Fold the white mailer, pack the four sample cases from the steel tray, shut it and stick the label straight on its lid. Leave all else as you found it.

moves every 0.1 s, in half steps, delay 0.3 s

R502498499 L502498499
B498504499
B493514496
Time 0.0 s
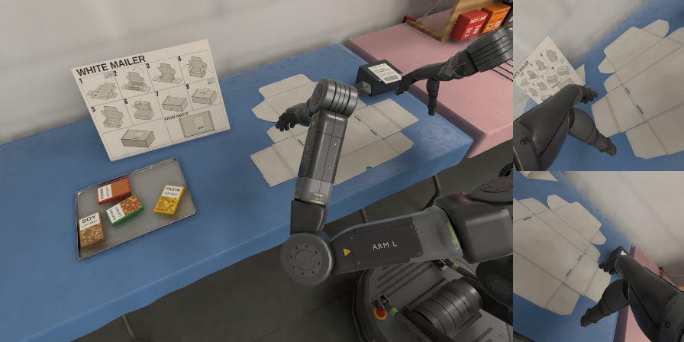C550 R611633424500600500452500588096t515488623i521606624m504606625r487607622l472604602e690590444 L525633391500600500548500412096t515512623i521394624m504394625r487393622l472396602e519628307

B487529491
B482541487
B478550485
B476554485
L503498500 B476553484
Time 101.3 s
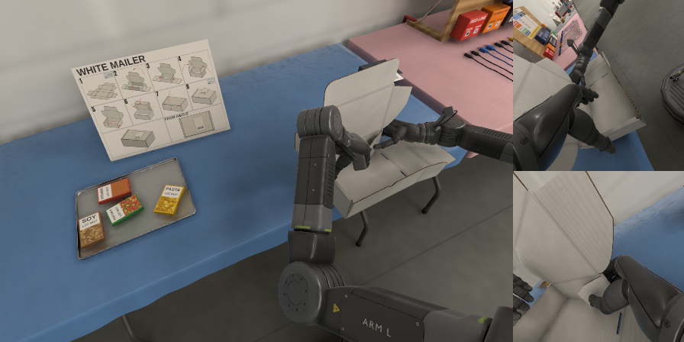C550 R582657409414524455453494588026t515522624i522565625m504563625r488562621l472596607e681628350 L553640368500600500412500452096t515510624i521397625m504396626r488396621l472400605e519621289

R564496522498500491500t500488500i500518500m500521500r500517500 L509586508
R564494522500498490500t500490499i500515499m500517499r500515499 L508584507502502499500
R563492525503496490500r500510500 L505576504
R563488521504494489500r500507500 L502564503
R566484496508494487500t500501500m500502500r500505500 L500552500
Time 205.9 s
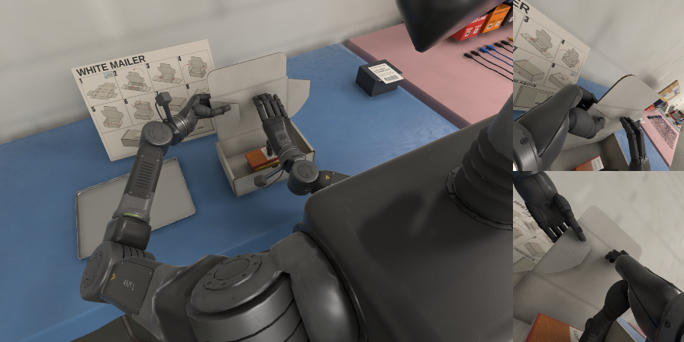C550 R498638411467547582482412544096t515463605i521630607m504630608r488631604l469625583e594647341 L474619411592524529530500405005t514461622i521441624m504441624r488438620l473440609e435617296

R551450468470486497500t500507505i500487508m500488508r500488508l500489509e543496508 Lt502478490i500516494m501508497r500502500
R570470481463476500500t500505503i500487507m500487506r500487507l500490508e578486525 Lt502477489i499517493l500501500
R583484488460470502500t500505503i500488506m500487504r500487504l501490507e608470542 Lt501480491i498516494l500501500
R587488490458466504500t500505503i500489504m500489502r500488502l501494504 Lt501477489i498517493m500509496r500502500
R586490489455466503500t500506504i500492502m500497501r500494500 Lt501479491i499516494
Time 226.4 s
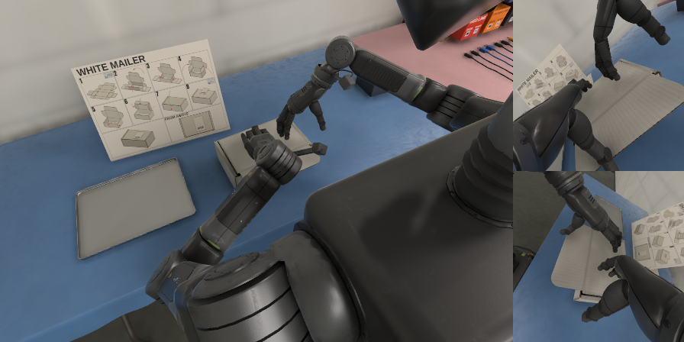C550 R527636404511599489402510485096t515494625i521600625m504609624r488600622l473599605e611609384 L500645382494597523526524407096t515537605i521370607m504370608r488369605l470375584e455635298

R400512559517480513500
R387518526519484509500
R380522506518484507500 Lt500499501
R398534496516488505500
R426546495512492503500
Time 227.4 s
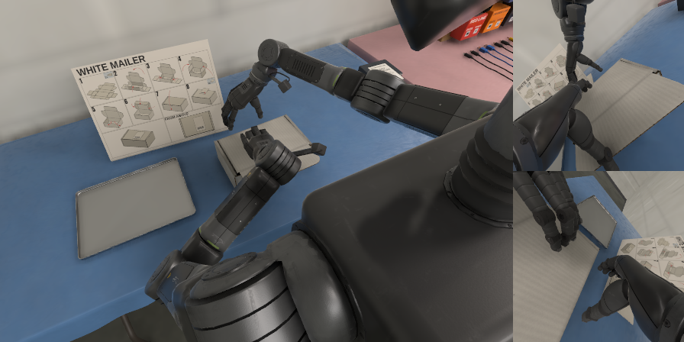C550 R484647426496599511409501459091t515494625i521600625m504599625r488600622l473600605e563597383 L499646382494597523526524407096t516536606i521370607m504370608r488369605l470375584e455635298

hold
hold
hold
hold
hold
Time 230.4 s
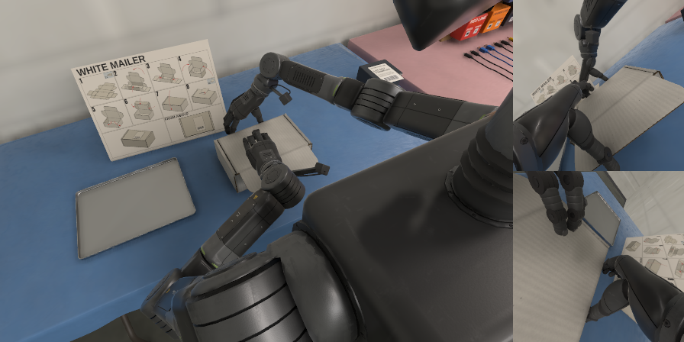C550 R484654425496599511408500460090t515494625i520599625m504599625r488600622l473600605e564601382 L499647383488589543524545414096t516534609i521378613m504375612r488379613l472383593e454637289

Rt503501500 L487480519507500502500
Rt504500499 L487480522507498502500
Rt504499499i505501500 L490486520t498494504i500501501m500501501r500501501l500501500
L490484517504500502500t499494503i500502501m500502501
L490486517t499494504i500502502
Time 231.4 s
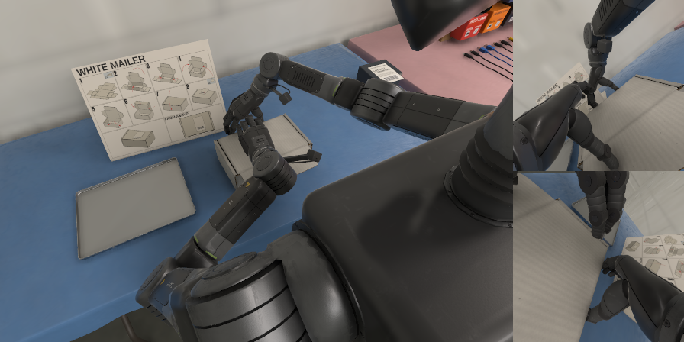C550 R484654425496599511408500460090t517495624i523600625m504599625r488600622l473600605e565601382 L495640391486586549523551417096t515528613i521380614m504377613r488380614l472387596e452634294

L497494510t500493504i500505503m500504503r500502502l499500500
Rt499503500i499499500 Lt500492504i500505504m500504503r500503503
Rt499507501i498497501m500499500 Lt500490503i500506503m500505503r500504503l500502502
Rt500511502i498494501m500497500 Lt500490503i500506503m500505503r500504502l500503502
Rt500498500i499499500m499500500 Lt500490503i500506503m500505503r500504502l500503503
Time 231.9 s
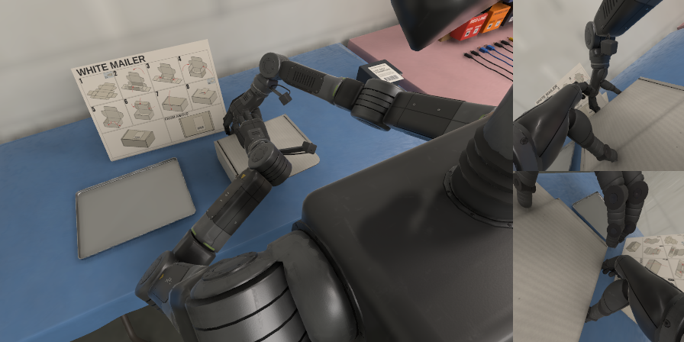C550 R484654425496599511409500459092t516494625i523601626m504599625r488600622l473600605e565602382 L493638395486586549523550417096t516519618i521385617m504380616r488382615l472386595e452633297

Ri500501499m500501500 Lt500491502i500506503m500504502l500503502
Lt500491502i500506503m500504502r500503502l500503502
Rt500497499 L500498500t500490501i500507502m500506502r500504502l500504503
Lt500487502i500511504m500511505r499506503l500505503
Lt500486502i500511505m500510505
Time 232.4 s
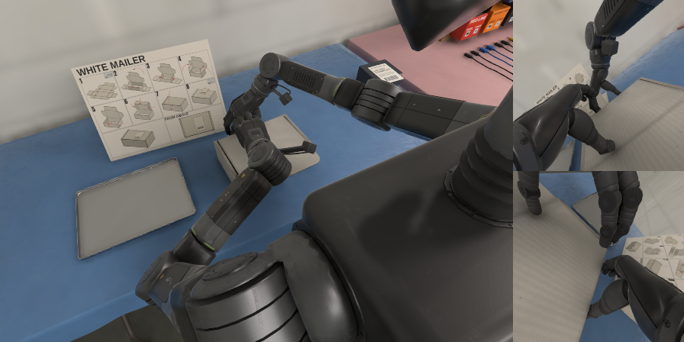C550 R485654425496599511409500459086t515497625i521598626m504599625r488600622l473600605e565602382 L493638395486586549523551417096t515504623i521394622m504388620r488388618l472390598e452633297

Lt500486502i500510504m500510504r500503501
Lt500517499i500495499m500502501r500506500l500504502
Lt500530496i500488497m500494500r500501500l501502501
Lt500534493i500487497m500493499r500499500
Lt500525491r500497500
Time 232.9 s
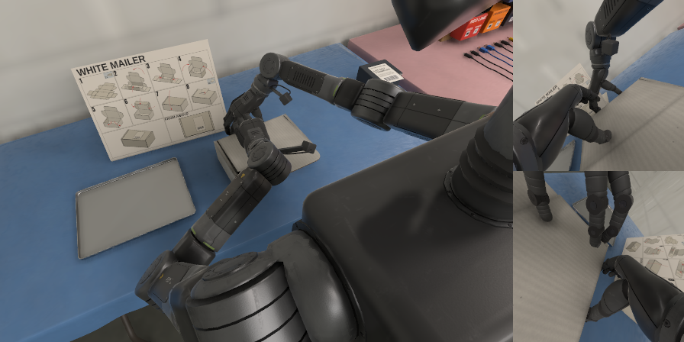C550 R485654425496599511409500459090t515494625i521599625m504599625r488600622l473600605e565602382 L493638395486586549523551417067t515486626i521407628m504400626r487394622l472396602e452633297

hold
Lt500509496i500497499m500497499r500498499l499498499
L505498496497500500500t500510495i500489495m500492496r500492496l499491495
L507498492494500499500t500512492i500487493m500488493r500491495l499487491
L510496490494498499500t500516486i500484489m500484489r500483489l500488491
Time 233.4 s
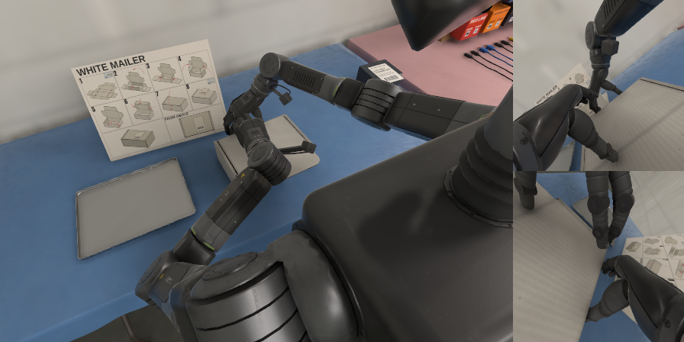C550 R484654425495599511409500459090t515494624i521599625m504599625r488600622l473600605e565602382 L492638395486586549523551417096t515522619i521396625m504395625r487394622l473399603e452633297

L510496490494498499500t503518479i500482487m500486489r500483488l499489489
L510496490494498499500t499513481i500486487m500490492r500488491l497487487
L510496490494498499500t500509484m500492494r500492493
L510498490493500498500t495508486
L509502488t495508487e498496504
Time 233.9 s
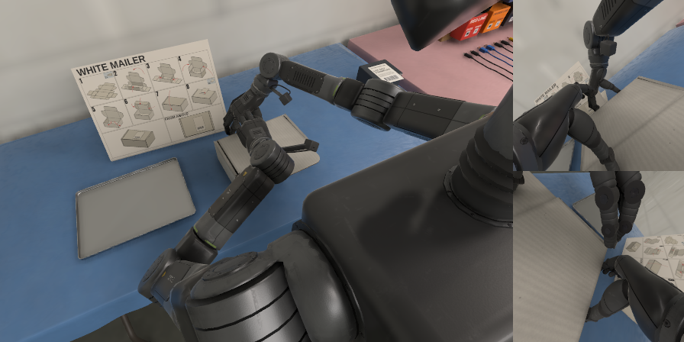C550 R484654425495599511409500459090t515494624i521599625m504599625r488600622l473600605e565602382 L494638393487588545525547415096t516537607i521379615m504378614r487377611l472385594e453633298

L508504487496500498500t495507487
L508506487494500499500
L510506487493500498500t503508488
L510506487494500499500t504508489
L507510490t506508489
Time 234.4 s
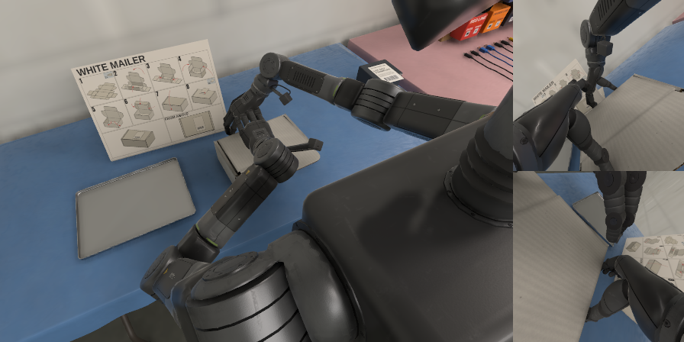C550 R485654425495599511409500459090t515494624i521599625m504599625r488600622l473600605e565602382 L496638391488591541526542413096t508537604i521371607m504370608r487369604l470376584e453633299

L505518494t507509490
L502524499503500500500t508509490
L500524503506500501500t509508490
L499526506506498501500t510508491
L499528506507498502500t511508491
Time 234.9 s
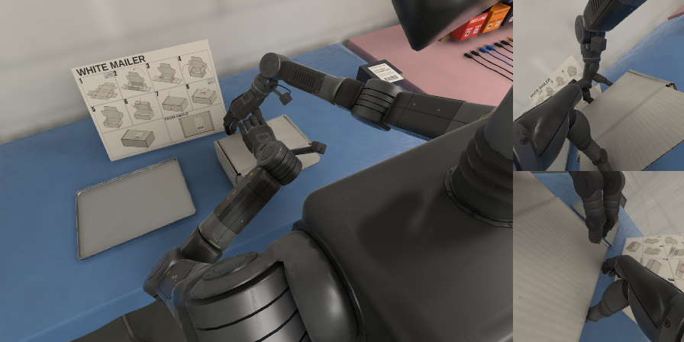C550 R485654425495599511409500459090t515494624i521599625m504599625r488600622l473600605e565602382 L498642388489592537526539412096t507536604i521371607m504370608r487369604l470376584e455634298

L500528507510500503500t511508491
L498530507510500503500
L499522506t508507492
hold
hold
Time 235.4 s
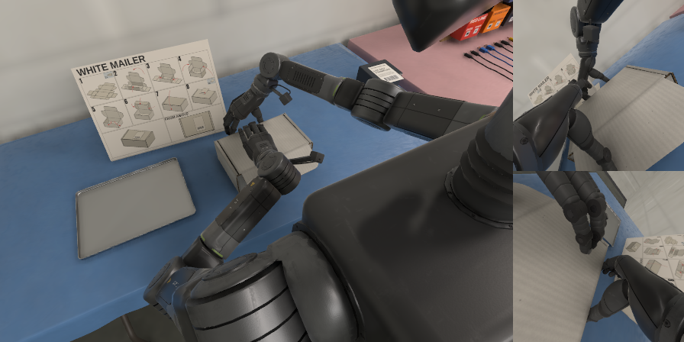C550 R484654425496599511409500459090t515494624i521599625m504599625r488600622l473600605e565601382 L497648390488590541525543413096t514537604i521371607m504370608r487369604l470376584e455636295

L503502500t502506493
L505506496t501506493
L507514490502500499500t500505494
L510514483499500498500t500505494
L509508481497498500500t499505494e500500493
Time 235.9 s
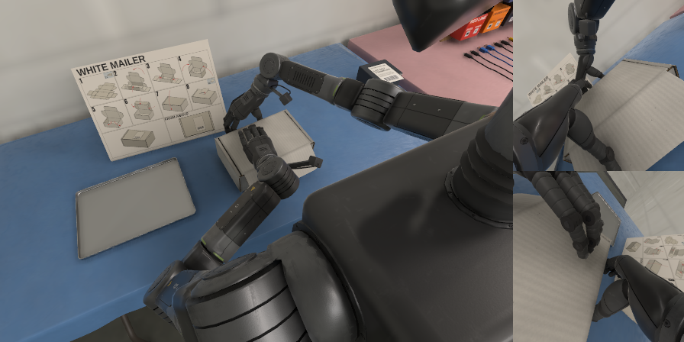C550 R485654425496599511409500459090t515494624i521599625m504599625r488600622l473600605e565601382 L497651390487590542525544414096t519538604i521371607m504370608r487369604l470376584e455637293

L507502480494498499500e499498498
L507498480492500499500t499504495
L507498482492500499500t499504495
Lt499504495
L500498497t499504495
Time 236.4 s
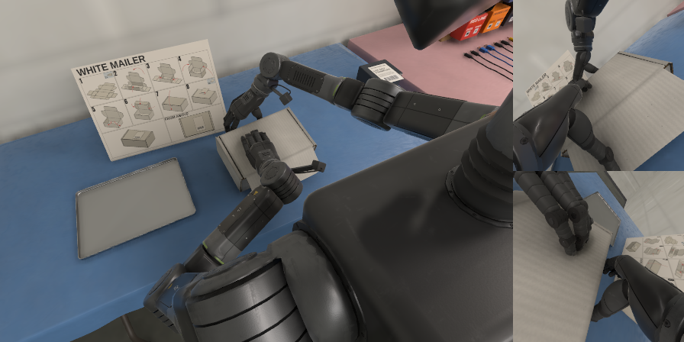C550 R485654425495599511409500459090t515494624i521599625m504599625r488600622l473600605e565601382 L499653386488591539526541413096t517538605i521371607m504369608r487369604l470376584e455637292

hold
Lt499504495
hold
R502498499t501500500 L502496499506500501500
R501500502501498502500 L504486495516498505500
R500500503501496502500t502500500 L506478491526498508500
R501500504500496500500 L506474488532498509500
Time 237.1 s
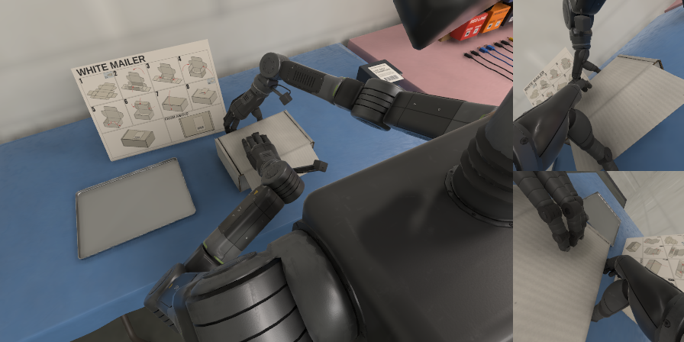C550 R485654425495599511409500459090t514494624i521599625m504599625r488600622l473600605e565601382 L500653384489593536527537411096t515537605i521371607m504370608r487369604l470376584e456637292

R501502504500496500500 L504474489532498509500
R500502503500496500500 L503476490532498509500
R501500504 L504480492529500509500e496504481
R501498502502498499500t499500500i501500500 L504482492529500509500t502504496e494502482
Rt499500500 L502484493526500508500e497502485
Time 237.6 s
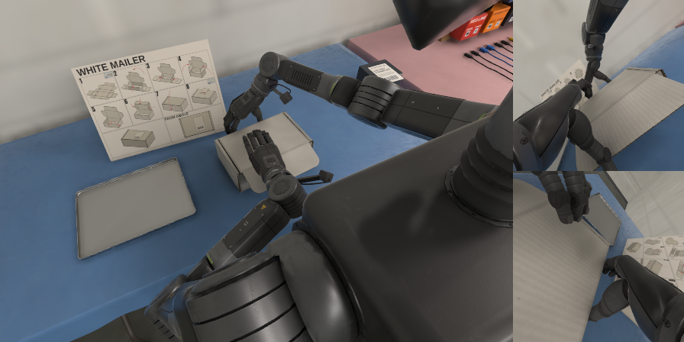C550 R484655426495599511410500456090t516494624i521599625m504599625r488600622l473600605e562599381 L500647383483582554525557422096t514537605i521371607m504370608r487369604l470376584e456639286

R502498499 L500486497519500506500
L498488504514500505500
L497488510511500504500
L494488512510500503500
L492486516
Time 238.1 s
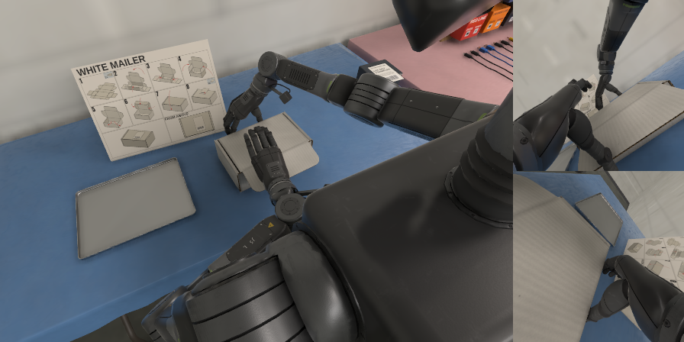C550 R484655427495599511411501455090t515494624i521599625m504599625r488600622l473600605e560597381 L500642382477567571521574437096t515537605i521371607m504370608r487369604l470376584e456640282

L489484518506500501500
Ri503500500 L487482522t499503496
Rt502500500 L486482525t498503496
Rt503500500i504500500 L487482527501498502500
L488482524498498501500t498503496
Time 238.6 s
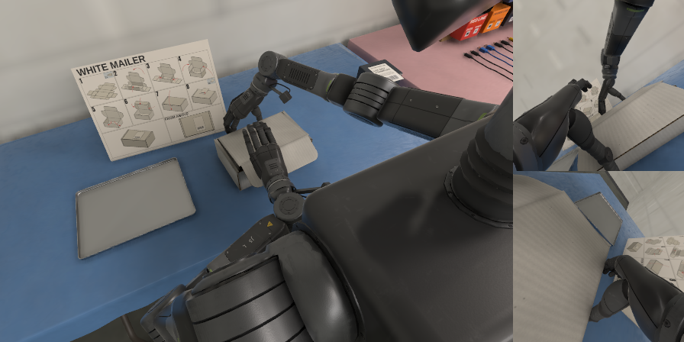C550 R484655427495599511410501456090t513494624i519599625m504599625r488600622l473600605e559597381 L499640384477563574520578441096t516538604i521371607m504370608r487369604l470376584e455640283

Ri504501500 L488482524497500500500
L490484520497500500500
L492490513
Rt501499500
hold
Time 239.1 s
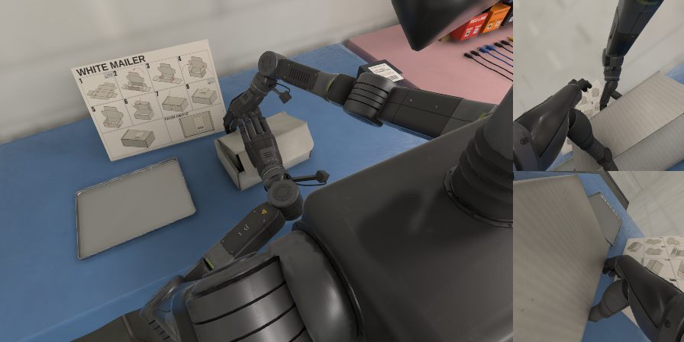C550 R484655427495599511410501456089t515495624i521599625m504599625r488600622l473600605e559597381 L496636390476564573520577440096t515537605i521371607m504370608r487369604l470376584e454638287

hold
L498496501498500501500t500497503i500504503m500504503r500504504l501504505
L497492502496500501500t501490509i500509508m500510508r500510508l502509509e493492510
Ri501500500 L496490505494500499500t501487511i500511509m500512510r500512510l502511511e493490515
L496490505494500499500t500489510i500511509m500512509r500512509l501510509
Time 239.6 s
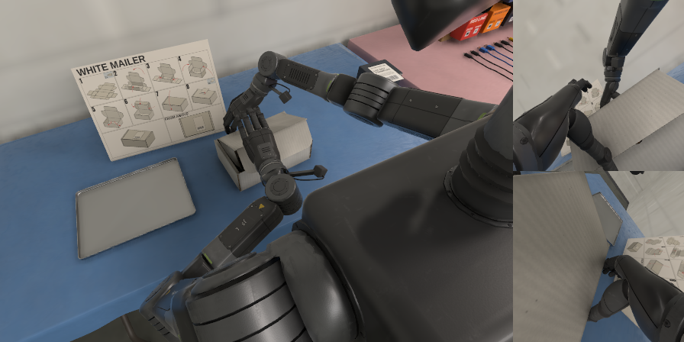C550 R484655427495599511410501456090t516494624i522599625m504599625r488600622l473600605e559597381 L495635391476564573520577439096t514537605i521371607m504370608r487369604l470376584e454638288

Rt499500500 L498490504494500499500t500501500i500512508m500512508r500511508l501510508
L498492504493498498500t500506494i500512508m500512507r500512507l500510507
L498496507493498498500t500500499i500504502m500500499r500505503l500502502
L496496508493500498500t499493504i500499498m500497497
Ri501500500 L495498506493500498500i500499498m500498498l500498499
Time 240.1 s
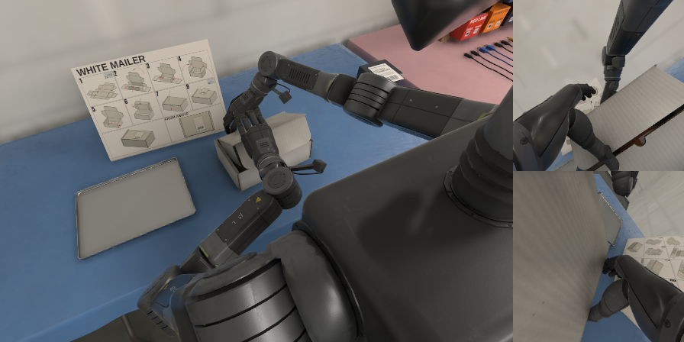C550 R484655427495599511410501456090t515494624i522599625m504599625r488600622l473600605e559597381 L495633392477569569521573435096t516532611i521387620m504387622r487386618l472391599e453636291

L495498506493500498500t499491506r500501501l500502501
L498498507493500498500i500501501m500501501r500502501
L498500507492500499500l500501501
L496502508492500499500t499496502i500501501m500501501r500502501l500501501
L495502506492500499500t499496502i500503501m500502501r500503501l500502501
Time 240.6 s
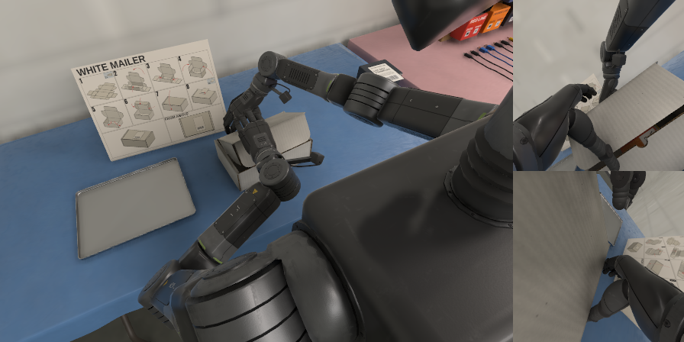C550 R484655427495599511410501456090t515494624i521599625m504599625r488600622l473600605e559597381 L494633393479574564524567430096t516530613i521390620m504388621r487390620l472394601e453635293

L495502506493500498500t499496502i500503501m500503501
L495502506493500498500t498495503i500504502m500503502r500503500l500502501
L496502508493500498500t498495503i500503502m500503502
L498502507492502499500t499493503i500504502m500503502r500502500l500501501
Ri501501500 L498502504t499493502i500504502m500504501r500502500l500502501
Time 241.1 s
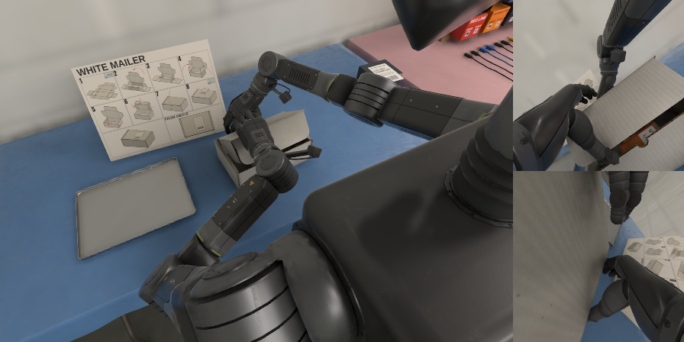C550 R484655427495599511410501456090t515494624i521599625m504599625r488600622l473600605e559597381 L493634395481579558526561425096t517523617i521393622m504390623r487394621l472396602e453634296

Lt500494502i500504502m500504501r500503500l500502501
L500498500t500491503i500506502m500506501r500505500l500504502
Lt500490503i500507502m500506501r500505500l500503502
Ri501499501 Lt500490503i500506502l500503502
Lt500490503i500505501m500504500r500503500l500503501
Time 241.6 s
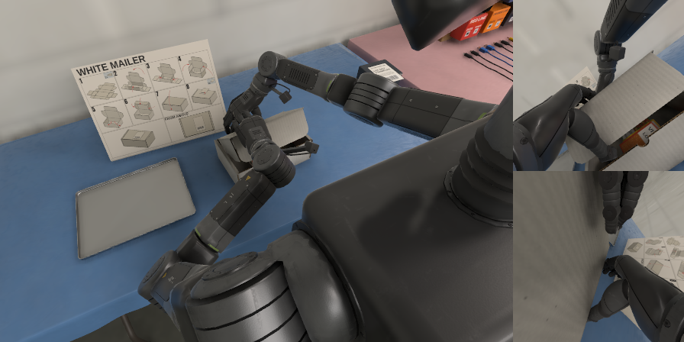C550 R484655427495599511410501456091t515494624i521600625m504599625r488600622l473600605e559597381 L492635396482582555526557422096t516515620i521398625m504396625r488398621l472399604e453634297

Lt500491503i500505501m500504500l500502501
Lt500491502i500504500r500502500
Ri501498500 Lt500507499i501486496m500492500r500494500l500494497
Lt500505500i501483495l500494497
Ri500498499 Lt500504500i501482495r500494500
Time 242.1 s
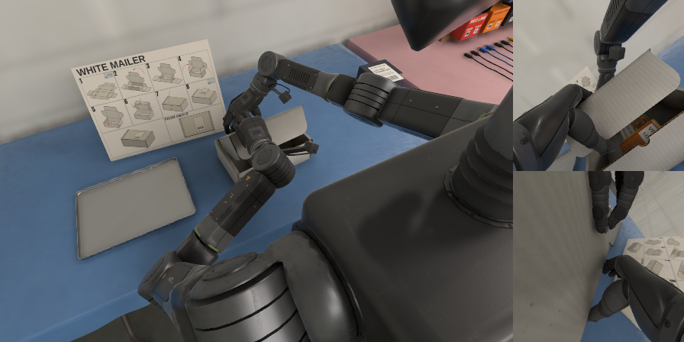C550 R484655427495599511410501456091t515494624i521601626m504599625r488600622l473600605e559597381 L492635396482582555526558422086t515507623i520408628m504403626r488403621l472403606e453634297

Lt501500500i500492498r500495500l500497498
Li499500500
Rt500498500i501504500m500503500r500503500l500502499 Lt501497501i500504502r500498500
Rt500493498i502511498m500508499r500508499l499506497e502492503 L502496499495498496500t501496501
Rt500488495i502517494m500513496r500513496l499511493 L504496495487498492500t501495501i500501500
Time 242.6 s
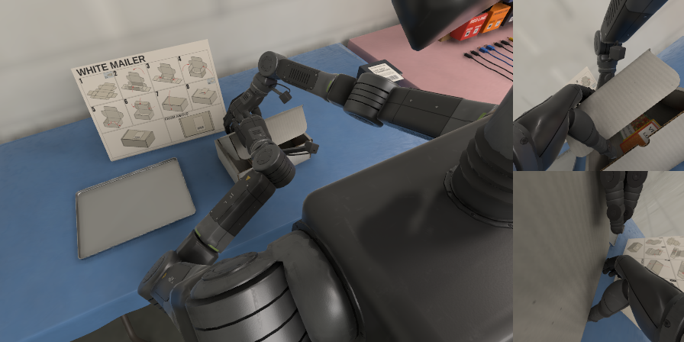C550 R484655427495599511410501456089t515494624i520597625m504599625r488600622l473600605e559597381 L492635396482582555526558422096t515515622i521391623m504395626r487395621l472398603e453634297

R502494499t501487494i502517493m500511496 L505494494484500492500t501494502
R503488500t500492496i501513493 L505494494484500492500t501495502e497490520
R506472505i501508495r500502499 L505494494484500492500t501495501
R517460513i501503498 L504494495487500492500t501494501
R543458525500502500500t500501500i501500500e543488525 L505494496488500494500t501496500
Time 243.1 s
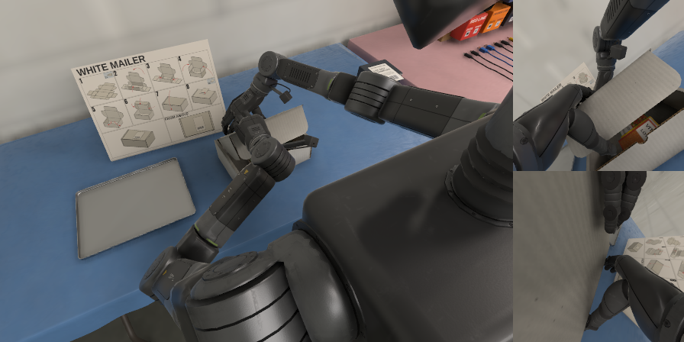C550 R484655427495599511410501455096t515481620i521615620m504612622r487613618l472610599e560596381 L493635395486587547529549418096t515512623i521396624m504395626r487394621l473399604e453633299

R574462540500506500500i500497502 L505494496489500496500t500499500
R590466548498508501500i499494503 L503492498492500496500
R594466547498508501500 L503492498492500496500
R598470542498512501500i499496502 L503492498492500496500t500499500
R606472536497516500500 L502490499492500496500
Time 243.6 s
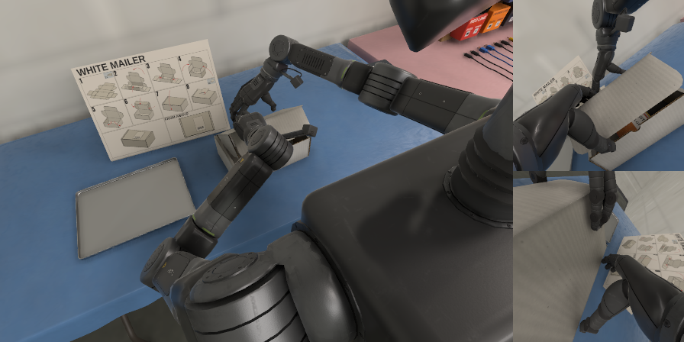C550 R495646434496599512409501458096t515481619i522618618m504613621r487614618l472610598e569594386 L493634394491592537531538413096t516508623i521395624m504395626r487394621l473399604e453631303

R613474528496518498500 L498488501492500496500
R615476524496518498500 L497484502489500496500
R615476522496520498500 L495480506485500493500
R613478516496520498500 L494476512483500490500
R595480480500514500500 L491474514482500489500
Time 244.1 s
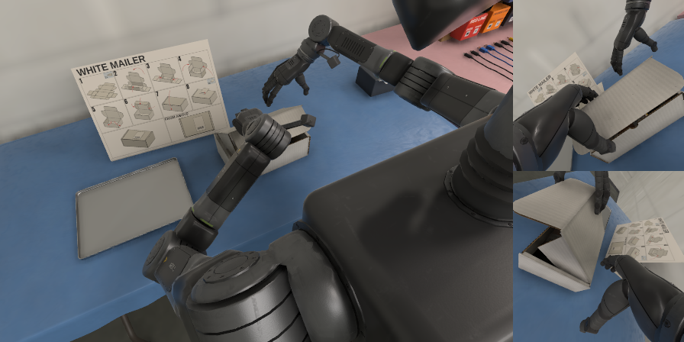C550 R522639445497599510405500470096t515481619i521613620m504613621r487614618l472610598e591596391 L494632393495595530533530410096t516508623i521395624m504395626r487394621l473399604e454630306

R574486438506506501500 L491472514480500490500
R561486408508502501500 L489470516480500490500
R551486398511500502500e618508448 L489470518480500490500t499499500
R530490393512496503500 L487470519480500490500e503462538
R508494392512492503500 L487472522480500490500e493452538
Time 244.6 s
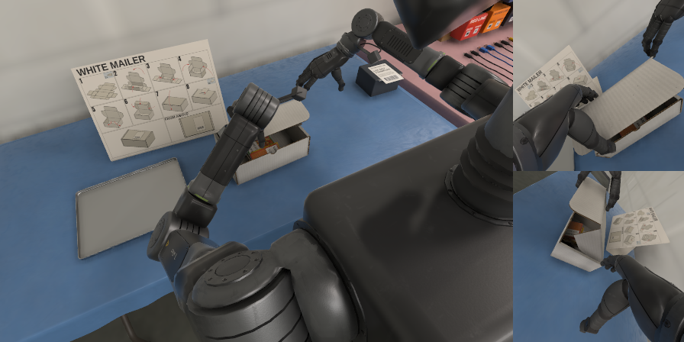C550 R547634440498599512402500481096t515481619i521613620m504613621r487614618l472610598e618600387 L492626397504599514534512407096t516508623i521395624m504395626r487394621l473399604e455624314

R486498393515488504500 L483472525482500489500e486446535
R470498395518486504500 L482474526482500489500e485442533
R462498394516484505500 L482474526480500490500e487440532
R463498403515486504500 L483476527480500490500t500499501e491440532
R476498438510490503500 L486478528483500490500e493442528
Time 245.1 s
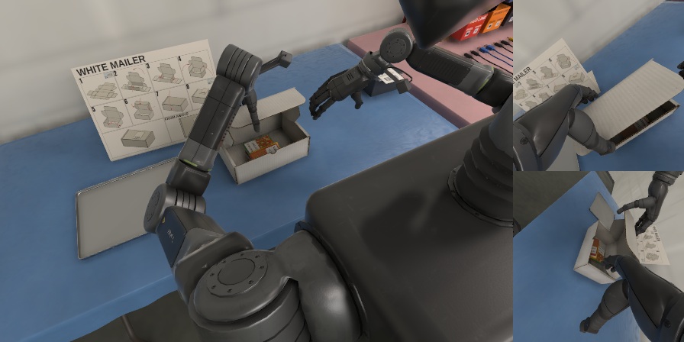C550 R551633414494597525403500476096t515481619i521613620m504613621r487614618l472610598e642600376 L489619402514599496534492406096t515508623i521395624m504395626r487394621l473399604e455614324

L485480526486500491500e495442524
L483482527486500491500t501498500e498444521
R499500498 L483482527487500492500e502446523
L487488517492500496500t501499500l499498499e503466515
hold
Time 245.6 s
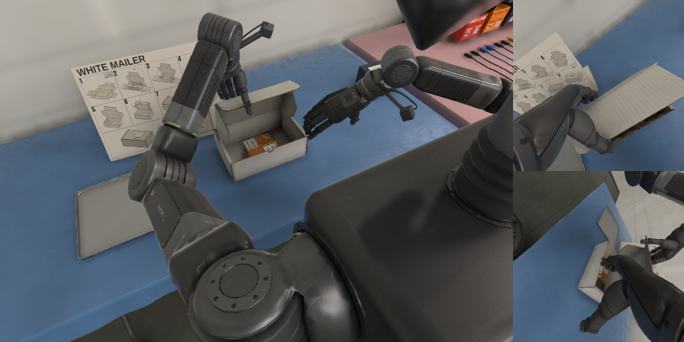C550 R545632398489594533405500468096t515481619i521613620m504613621r487614618l472610598e645602372 L485614409523595480533473409096t515509623i521395624m504395626r487394621l473398604e452598332

hold
L499498496
hold
hold
hold
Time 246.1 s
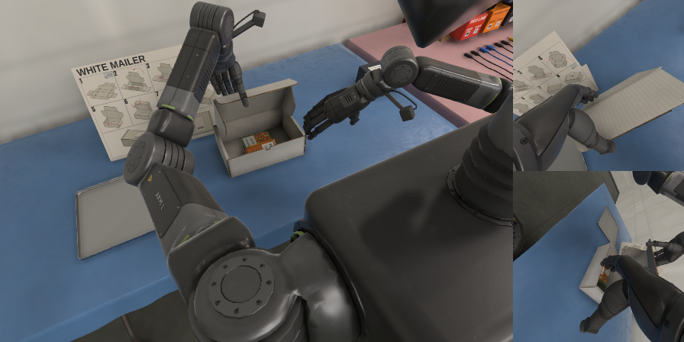C550 R545633398489594532405500468096t515481619i521613620m504613621r487614618l472610598e645602372 L484612412525593475532468411096t516508623i521395624m504395626r487394621l472397603e452591334

R496498498 L498498497t500499500
hold
hold
hold
hold
Lt499499500
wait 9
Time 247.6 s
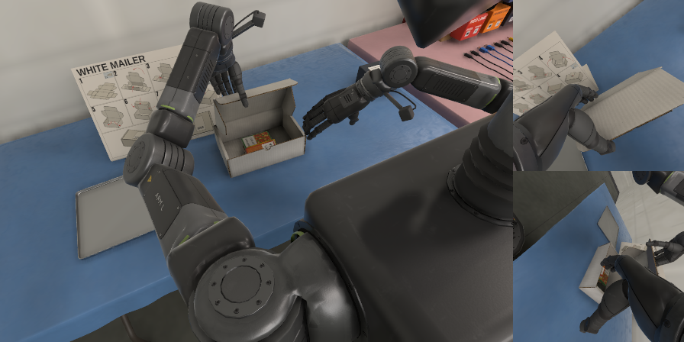C550 R545633398489594532405500468096t515481619i521613620m504613621r487614618l472610598e644602372 L483612412525594475532468411096t516507623i521395624m504395626r487394621l472397603e452591334

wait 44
R457502492507502502500
R416506487512502506500 Lt500500501
R394506484513502508500
R394506484513502508500
R394508481516502508500
R398508486516502508500 Lt500498500
R417514502
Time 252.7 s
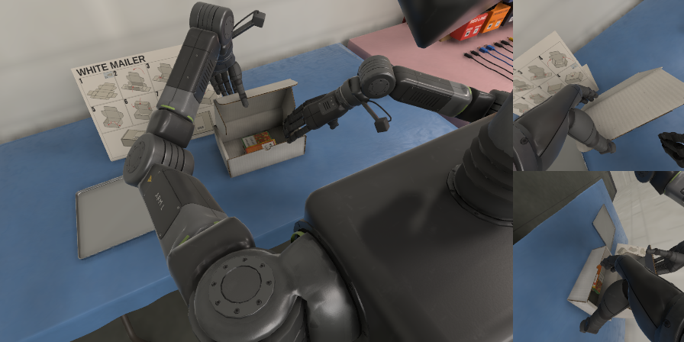C550 R529634396486591539405499469096t515481619i521613620m504613621r487614618l472610598e633608376 L483612412525594475532468411096t516509623i521395624m504395626r487394621l472397603e452591334

R439524518
R453530527498500501500
R458532531
R461532534497500500500
R464530532
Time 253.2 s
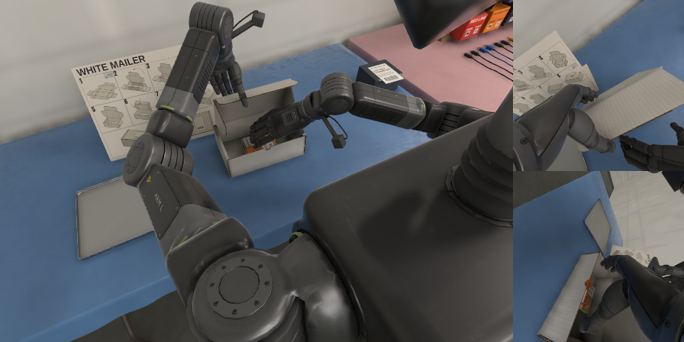C550 R507639397483587546405497470096t515481619i521613620m504613621r487614618l472610598e613617379 L483612412525594475532468411096t516508623i521395624m504395626r487394621l472397603e452591334

R477516519 Lt499499500
hold
R502498499 L500496497
Lt499499500
hold
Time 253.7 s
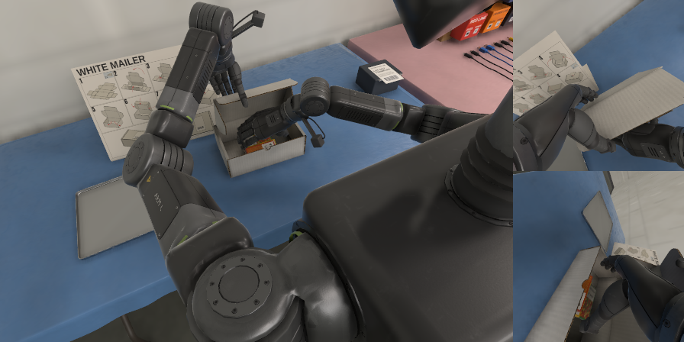C550 R498646404483588544405497470096t515481619i521613620m504613621r487614618l472610598e603618379 L483612412525594475532468411096t516508623i521395624m504395626r487394621l472397603e452591334

hold
Lt500499501
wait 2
R496516508497500500500
R492532516 Lt500499500
R491542519496500498500
R491540519
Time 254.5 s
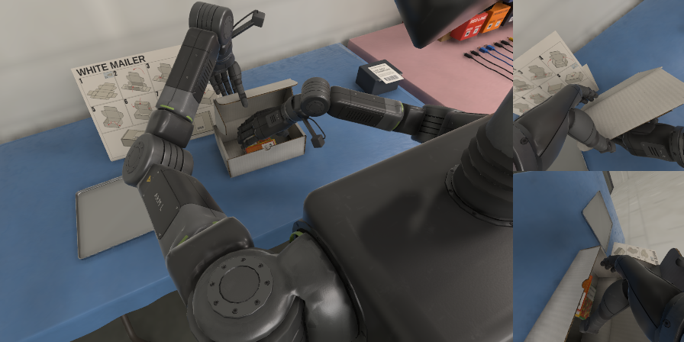C550 R499646404483588544405497470096t515481619i521613620m504613621r487614618l472610598e603618379 L483612412525594475532468411096t515508624i521395624m504395626r487394621l472397603e452591334

R493534518496500498500
R495528514
R497526512497500500500
R497526510496500501500
R498514507497500500500
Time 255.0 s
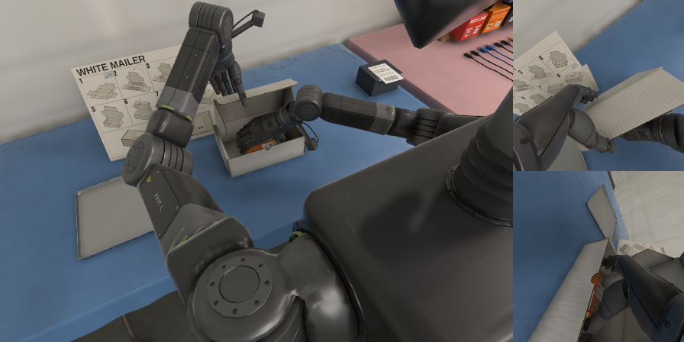C550 R496656409485590541405497470096t515481619i521613620m504613621r487614618l472610598e600620378 L483612412525594475532468411096t515508623i521395624m504395626r487394621l472397603e452591334

R498504501 Lt500499500
hold
hold
hold
hold
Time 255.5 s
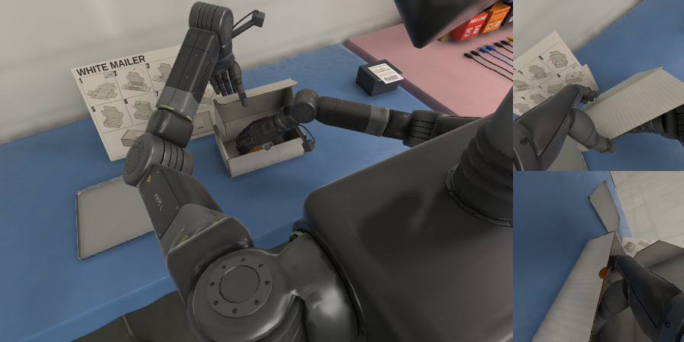C550 R496661411485591539405497470096t515481619i521613620m504613621r487614618l472610598e598620378 L483612412525594475532468411096t515508623i521395624m504395626r487394621l472397603e452591334

R502498499
hold
R502496499
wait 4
Rt500501501i501497501
R500498497t501509504i501494502
Rt501507503i502493502
Rt501507503i503495502
Rt502512504i503496502
